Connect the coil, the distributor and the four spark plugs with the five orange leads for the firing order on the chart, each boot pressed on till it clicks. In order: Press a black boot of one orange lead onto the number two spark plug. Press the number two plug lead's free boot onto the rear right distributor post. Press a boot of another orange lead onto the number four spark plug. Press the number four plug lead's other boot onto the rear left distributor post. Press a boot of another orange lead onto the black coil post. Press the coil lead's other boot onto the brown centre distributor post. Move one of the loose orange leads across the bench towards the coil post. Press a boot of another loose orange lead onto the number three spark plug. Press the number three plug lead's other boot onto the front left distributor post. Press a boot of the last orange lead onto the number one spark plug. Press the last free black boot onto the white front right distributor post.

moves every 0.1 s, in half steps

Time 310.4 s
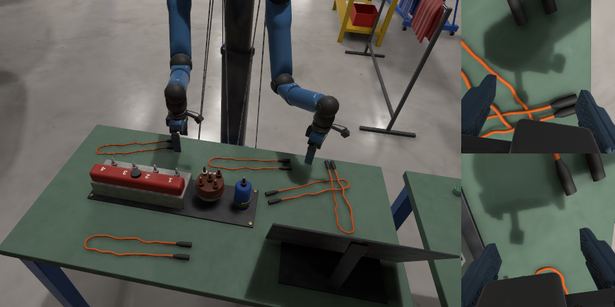C544 R454709478501600499514501599094e449665557 L586709465500600500551500586094e559672537

L500500500500500500487
L500496500496500498500
R500498500 L501488498493500497465
L501474498486500496500
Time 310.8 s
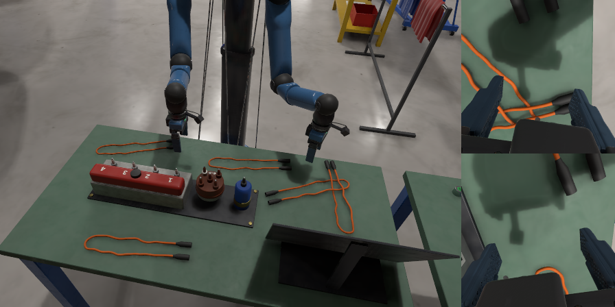C544 R454709478501600499514501599094e449665557 L586707465502600496551503586072e559673538

L502460496477500492461
L503440493470500489500
L502418490464500486487
L502404490463500486500
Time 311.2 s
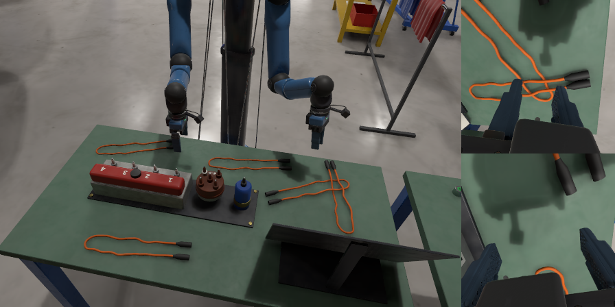C544 R454709478501600499514501599094e449665557 L587692463511595472552519583037e557675544

L503396493462500487500
L503402493465500489500
L503418493472500490500
L502440495477500492500
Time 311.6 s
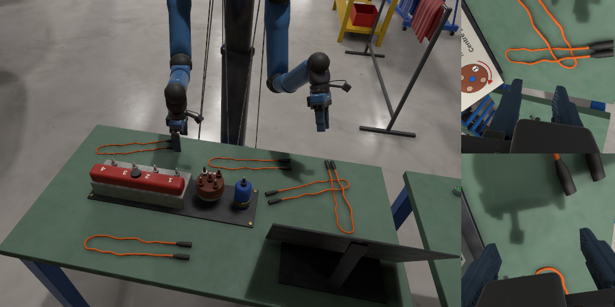C544 R454709478501600499514501599094e449665557 L587672461519584450554534577037e556676546

L502460496485500495500
L501478498493500497500
hold
hold
L500500500
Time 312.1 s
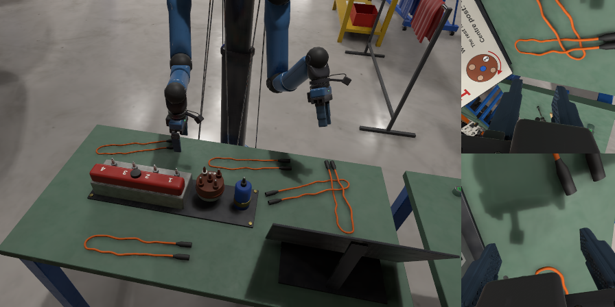C544 R454709478501600499514501599094e449665557 L588668461520581446555536575037e556676547

B502500497
B505501489
B511503479
B516504468
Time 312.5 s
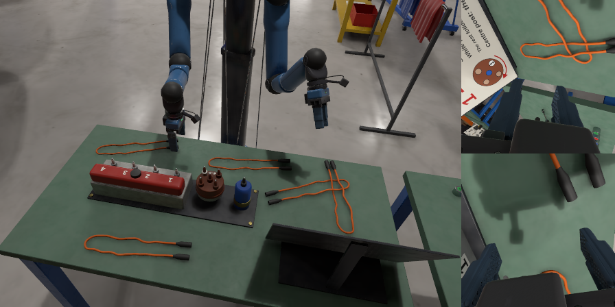C544 R450708478501600499517501598094e447665557 L582668457518581445557537573037e553676542

B521505459
B526506451
B529507444
B532507438
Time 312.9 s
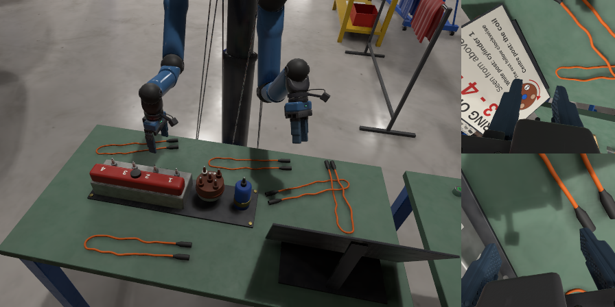C544 R429709475501600499532501595094e438665554 L557668434510581443568536564037e541676524

B533507434
B535507432
B535507431
B534507432
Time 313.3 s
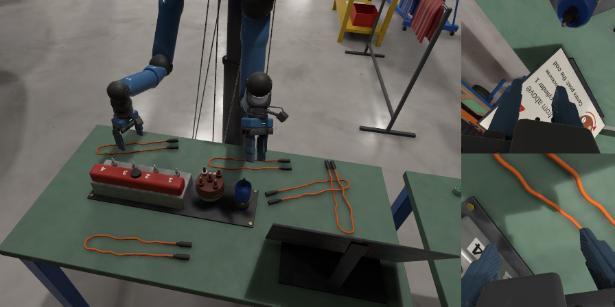C544 R401709478500600499551501586094e425665554 L517668411498581442580536548037e520676503

B532507436
B531506441
B527506447
B523505454
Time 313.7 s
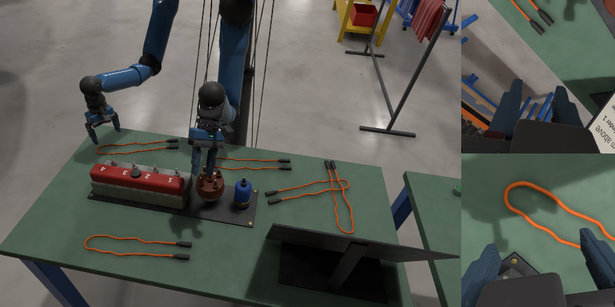C544 R376709485500600499566501575094e414665555 L478668398488582444587536533037e498676488

B518504463
B514503473
B508503484
hold
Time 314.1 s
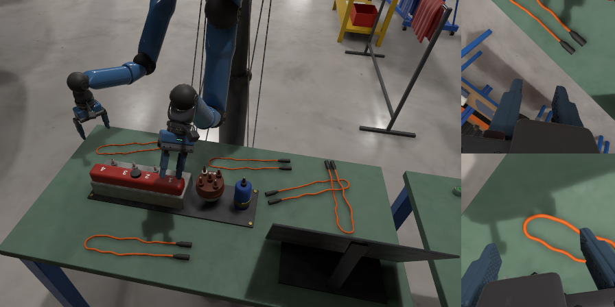C544 R364709491500600499572501569094e409665557 L458668395483582445590536525037e487676482

hold
hold
hold
hold
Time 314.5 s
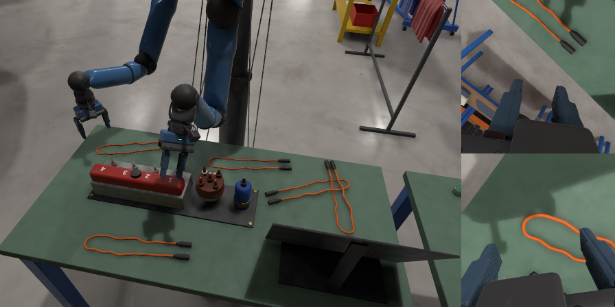C544 R365709491500600499572501569094e409665557 L460668395482581445590537525037e487676482

hold
hold
hold
hold
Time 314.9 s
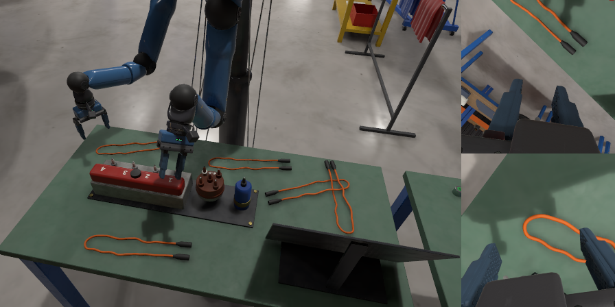C544 R365709491500600499572501569094e409665557 L459668395483582445590536525037e487676482

L502498501
L500500500
L501506498504494500500
L502514495506488501500
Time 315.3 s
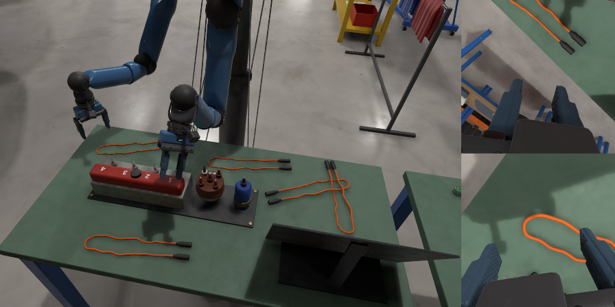C544 R365709491500600499572501569094e409665557 L459669395483582446589536527037e486676482

L505522489510480502500
L507534484516470503500
L511544476519460502500
L512554473522452501500
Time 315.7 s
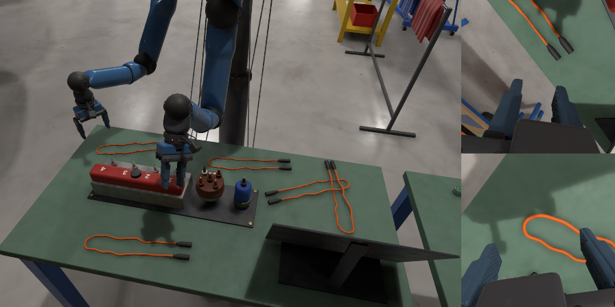C544 R365709491500600499572501569094e409665557 L461676391493588452580533550037e485675478

L515558472521448498500
L516560470520444494500
L516562470519444491500
L515560472516446488500
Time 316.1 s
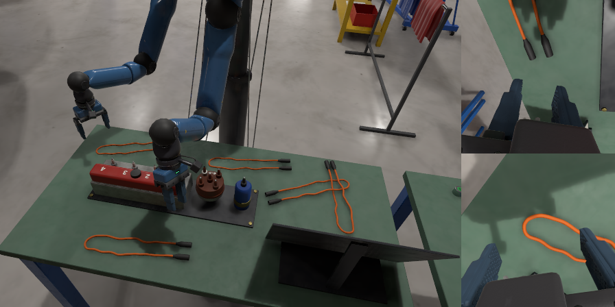C544 R365709491500600499572501569094e409665557 L464690384514594469552520583037e481671470

L515558472515446485500
L514556473514450482500
L512554477513456482500
L510552483509464484500
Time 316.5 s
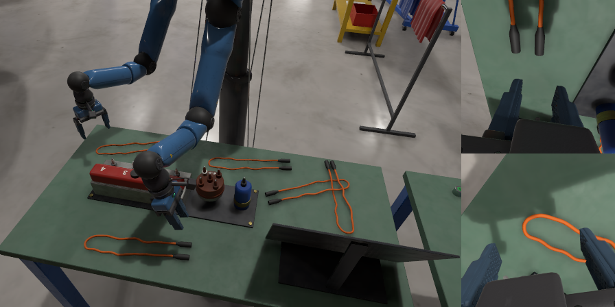C544 R365709491500600499572501569094e409665557 L467703379535593489518505598037e476663458

L508550488506476487500
L505548494504484491500
L502538496502492496500
L500530500
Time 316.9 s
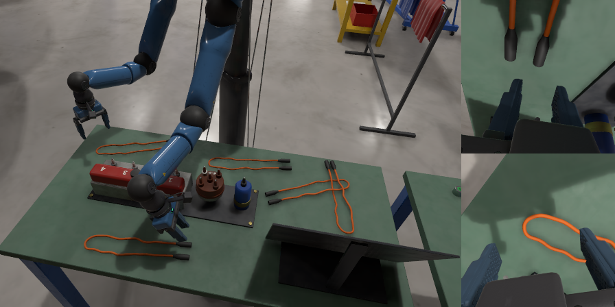C544 R365709491500600499572501569094e409665557 L469713376542591498504500600037e473658452

L502520501500500500500
L502512501
L500504500
hold
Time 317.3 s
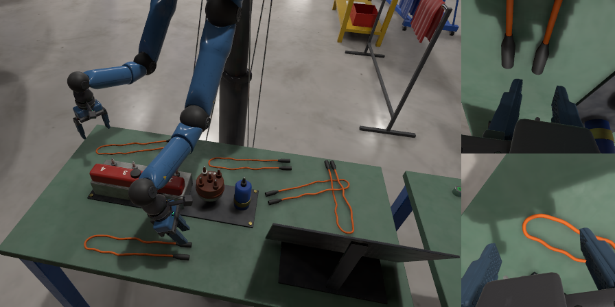C544 R365709491500600499572501569094e409665557 L469717377542591498504500600037e473658452

hold
L500510500
L498522499500502500497
L498536499500504500500
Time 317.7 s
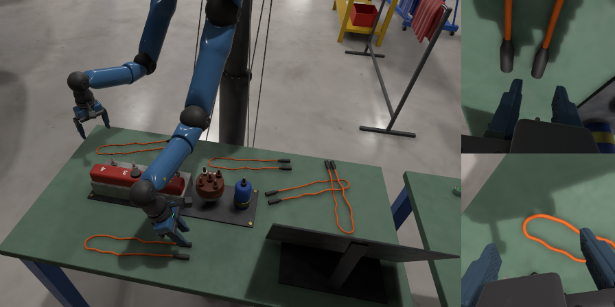C544 R365709491500600499572501569094e409665557 L469719376542591498505500600037e473658452

L496546498500504500500
L496542498500504500500
L498532499
L500522500
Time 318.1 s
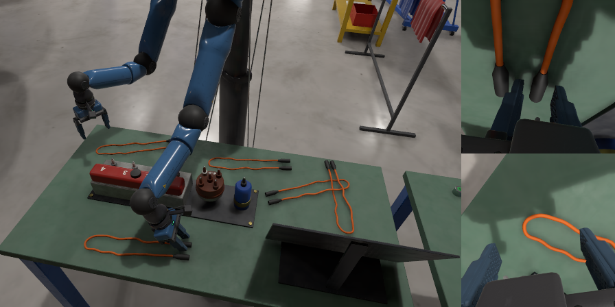C544 R365709491500600499572501569094e409665557 L468728376543590497507500600034e472656450

L500512500
L500504500
hold
hold
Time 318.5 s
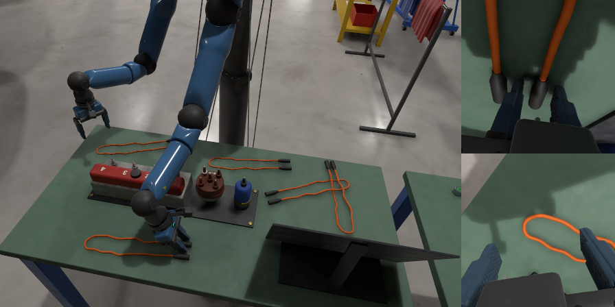C544 R365709491500600499572501569094e409665557 L468730376542591497507500600034e472656450

L500502500500500500466
hold
hold
hold
hold
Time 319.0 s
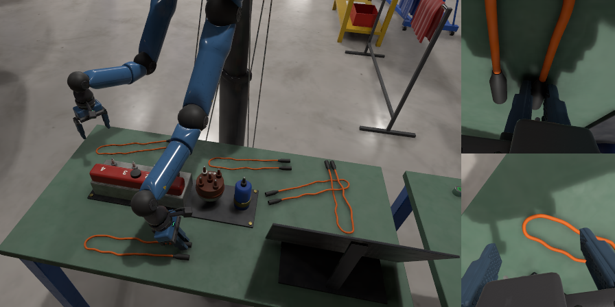C544 R365709491500600499572501569094e409665557 L468730376542591497507500600017e472656450

hold
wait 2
L502492501
L502480501
L499462502497498501500
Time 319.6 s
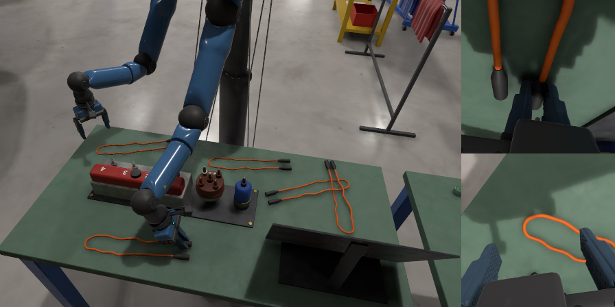C544 R365709491500600499572501569094e409665557 L468728376542591497507500600017e472657451

L497446507493496501500
L492430518485492500500
L486422531476484500500
L479422543464476506500
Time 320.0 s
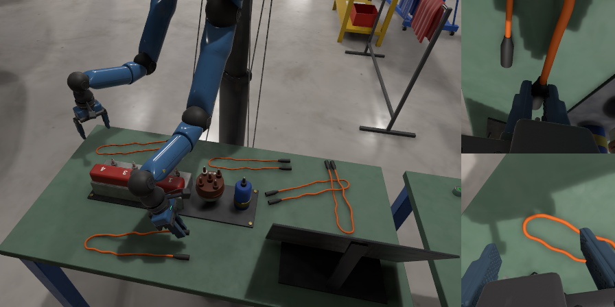C544 R365709491500600499572501569094e409665557 L466713380542590489500512599017e474664460

L471424555454470510500
L467426564448464514500
L465430568445462520500
L465432570447462527500
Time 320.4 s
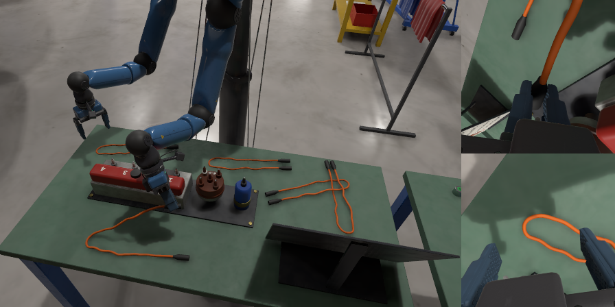C544 R365709491500600499572501569094e409665557 L459697393538586465473547584017e476673478

L463434569448462534500
L460438570449464541500
L460440570449464545500
L460442570454466550500
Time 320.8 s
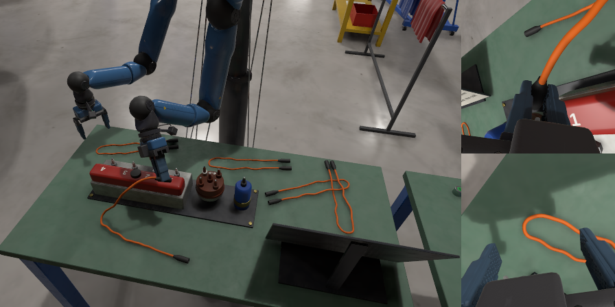C544 R365709491500600499572501569094e409665557 L450683409527576441438560550017e482678494

L459442572458468556500
L460446570462470562500
L461450568465472563500
L464462565471476561500
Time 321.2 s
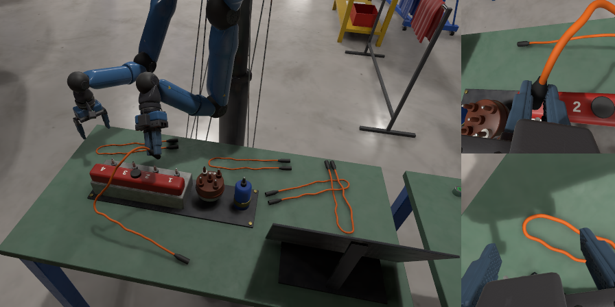C544 R365709491500600499572501569094e409665557 L441671424511564424408535516017e489680504

L470480559476480555500
L476506549478486545500
L483530538479492532500
L491556529480496520500
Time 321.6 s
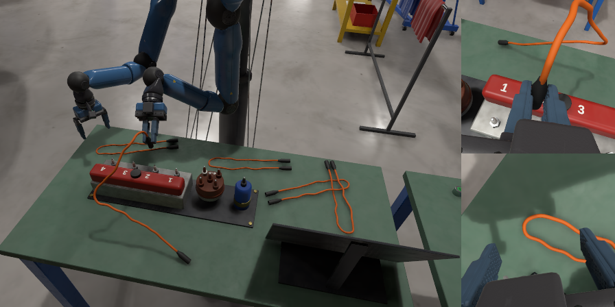C544 R365709491500600499572501569094e409665557 L436672435501552415400504502017e501680509

L497574521485498509500
L500576515489500504500
L501570512491500500500
L501556507494500499500
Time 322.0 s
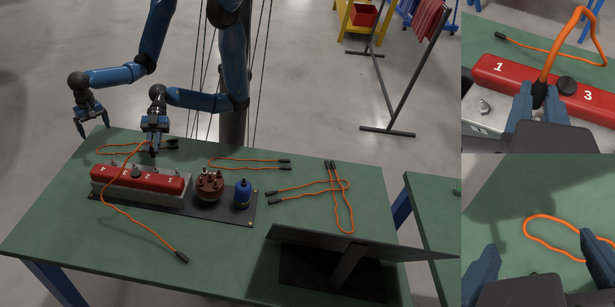C544 R365709491500600499572501569094e409665557 L436688439500543410400500500017e512678511

L500538504
L499524502
L500514500
hold
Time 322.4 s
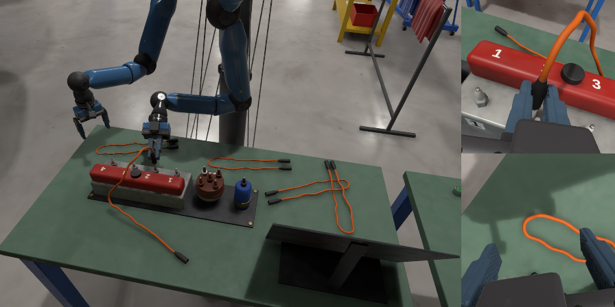C544 R365709491500600499572501569094e409665557 L435694440500542409400500501017e513678511

hold
hold
hold
hold
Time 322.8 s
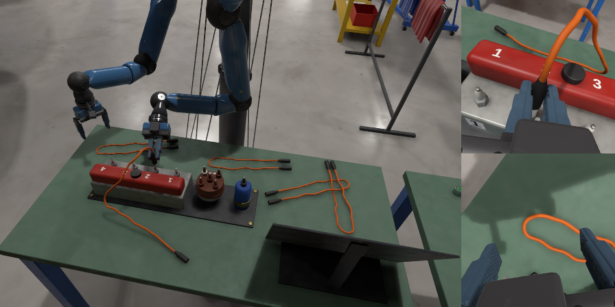C544 R365709491500600499572501569094e409665557 L435694439500543410400500501017e513678511

hold
hold
hold
hold
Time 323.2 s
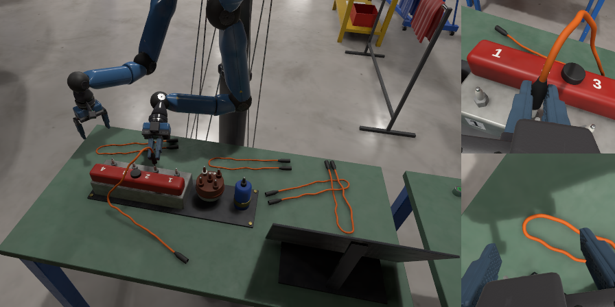C544 R365709491500600499572501569094e409665557 L435694440500543410400500501017e513678511

L500502500
L499508502502500501500
L497512501
L498516499502500501500
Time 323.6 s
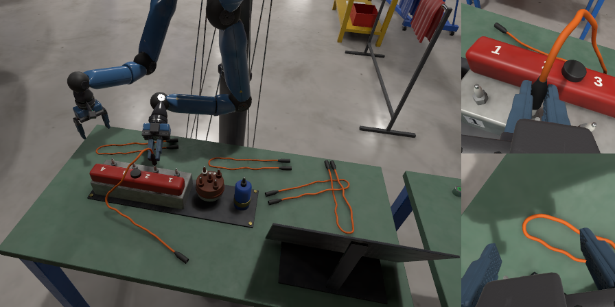C544 R365709491500600499572501569094e409665557 L435696440499543410400500501017e513678511

L500526500
L500534500
L500536500
L501538503503502499500
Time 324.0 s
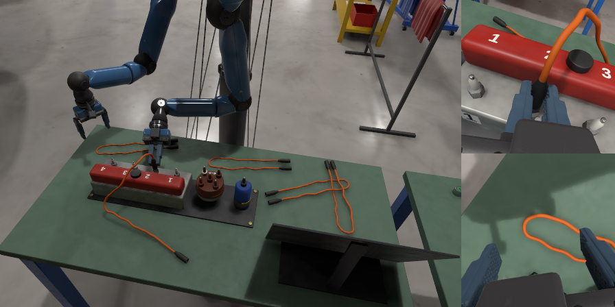C544 R365709491500600499572501569094e409665557 L435702439499543410400500500017e513678511

L501532503
L501530503
L501520503
L501514503
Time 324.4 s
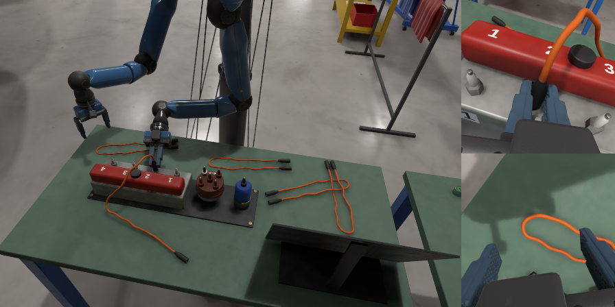C544 R365709491500600498572501569094e409665557 L435704439499541409400499501017e513678511

L501504503
L501496503
L501494503
hold
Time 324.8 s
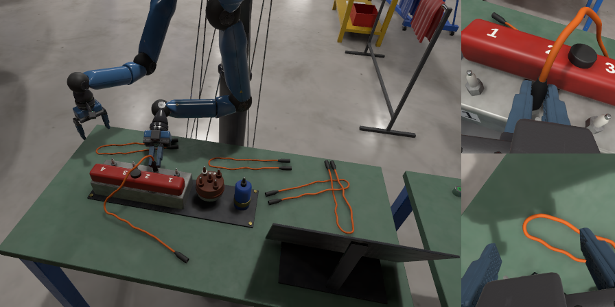C544 R365709491500600499572501569094e409665557 L435704439499544410400500501017e513678512

hold
hold
hold
L500498504
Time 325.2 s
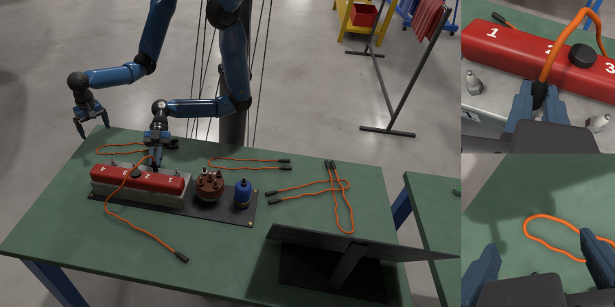C544 R365709491500600499572501569094e409665557 L435704439499545410400500501017e513678512

L500504504500498500510
hold
hold
hold
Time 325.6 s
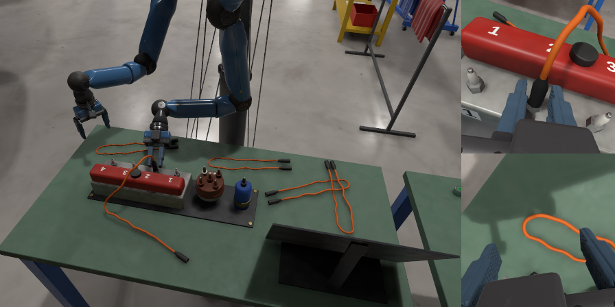C544 R365709491500600499572501569094e409665557 L435704440500544410400500500027e513678511

hold
L500496504
L501492513
L502488529
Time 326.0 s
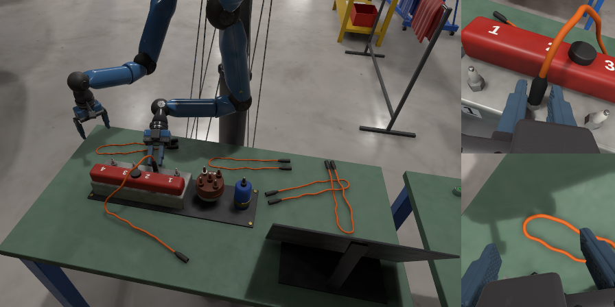C544 R365709491500600499572501569094e409665557 L435703441500545410400500500027e513678511

L505482542
L507478553501502498500
L508476556501502494503
L513474539504502482500
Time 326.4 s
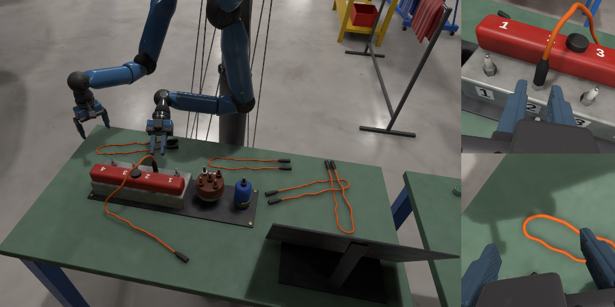C544 R365709491500600499572501569094e409665557 L436699452499545411400502502027e516677508

L516472514507504470507
L518468479512508457500
L520466450515512446508
L519466432519514438500
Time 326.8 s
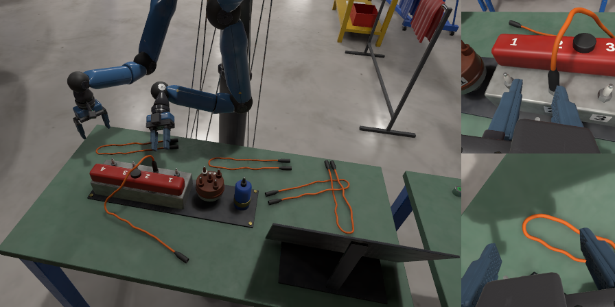C544 R365709491500600499572501569094e409665557 L440692449509551415406532510037e513678509

L520468421522518435500
L519470417527520435500
L518474416529520439500
L518480416530522441500
